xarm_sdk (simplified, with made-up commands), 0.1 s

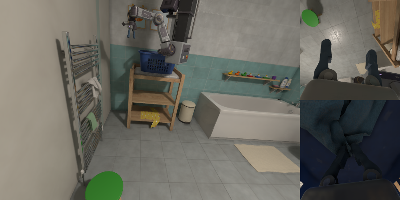R 398 -349 941, 0 0 -100, 76 -65 0, 2. L 353 369 1323, 0 0 -100, 0 -100 0, 72. Base. Camera -482 1412 1303, 43 -80 -41, -85 -51 12
right.set_servo_cartesian([397.7, -349.3, 941.2, -180.0, 0.2, 49.3])
right.set_gripper_position(25)
left.set_servo_cartesian([352.8, 369.1, 1323.2, 180.0, 0.0, 0.0])
left.set_gripper_position(850)
base.move(0.0, 0.0, 0.0)

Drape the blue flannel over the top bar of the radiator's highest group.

right.set_servo_cartesian([390.5, -358.1, 932.2, -180.0, 0.1, 49.3])
right.set_gripper_position(427)
left.set_servo_cartesian([353.0, 369.1, 1323.3, 180.0, 0.0, 0.0])
